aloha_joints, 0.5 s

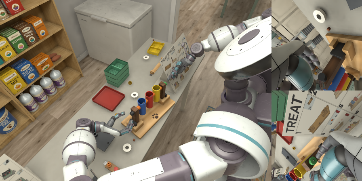R joints 71 99 -83 128 138 -30 72, 445 -303 1019, 14 99 -4, 33 -8 -94, 26, tips 21 26 153, 22 90 155, 9 54 92. L joints 102 51 -112 94 -22 82 -51, 536 115 983, -20 -98 0, 85 -18 50, 47, tips 22 -24 153, 33 -91 154, 9 -91 155. Torso joints 508. Base. Camera 138 541 1907, 38 -53 -76, -84 -53 -6
[1.779, 0.898, -1.957, 1.639, -0.391, 1.434, -0.884, 0.39, 0.022, -0.024, 0.153, 0.033, -0.091, 0.154, 0.009, -0.091, 0.155, 1.231, 1.736, -1.456, 2.236, 2.416, -0.529, 1.256, 0.22, 0.021, 0.026, 0.153, 0.022, 0.090, 0.155, 0.009, 0.054, 0.092, 0.508, 0.000, 0.000, 0.000]

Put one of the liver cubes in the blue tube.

[1.780, 0.900, -1.958, 1.641, -0.392, 1.433, -0.883, 0.39, 0.021, -0.024, 0.153, 0.033, -0.091, 0.154, 0.009, -0.091, 0.155, 1.310, 1.786, -1.397, 2.236, 2.307, -0.601, 0.888, 0.22, 0.020, 0.025, 0.153, 0.022, 0.090, 0.155, 0.009, 0.054, 0.092, 0.508, 0.000, 0.000, 0.000]
